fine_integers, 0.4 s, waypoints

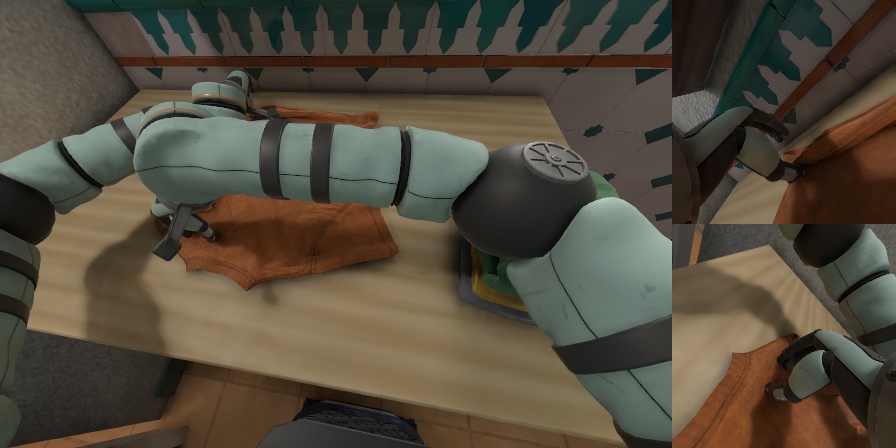R 450 290 803, 0 0 -100, 20 98 0, 30, tips 12 18 104, 18 61 105, 3 61 105. L 793 317 823, 54 18 -82, -78 -26 -57, 45, tips 12 -10 105, 18 -68 105, 4 -68 105. Base. Head 10 33. Camera 290 17 1124, 53 14 -83, 16 -99 -7
44997,28985,80343,-3208,-31227,-50,2994,1221,1841,10413,1778,6109,10487,329,6080,10515,79335,31744,82279,-21183,15199,-4833,4520,1217,-1030,10472,1782,-6819,10535,359,-6800,10520,0,0,0,1737,5764

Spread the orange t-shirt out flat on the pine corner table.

43914,29185,80292,-3185,-31221,-48,2990,1269,1823,10406,1779,6008,10588,338,6049,10581,79987,32761,82422,-21186,15190,-4841,4548,1223,-1010,10471,1777,-6848,10530,363,-6792,10515,21,2,0,1739,5768
